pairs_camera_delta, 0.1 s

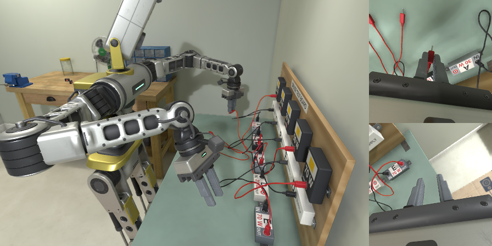R 69 171 534, 41 90 15, -57 38 -73, 27. L 251 -72 1222, 1 88 47, 85 -25 46, 12. Base. Camera 1474, -3 -90 -44

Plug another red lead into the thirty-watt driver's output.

R: position x=+0 y=+0 z=+0 | L: position x=+27 y=-8 z=-4 rotation rx=-7.1 ry=-0.4 rz=-5.5 grip=-12 | base forward=+0 left=+0 turn_left=+0.0
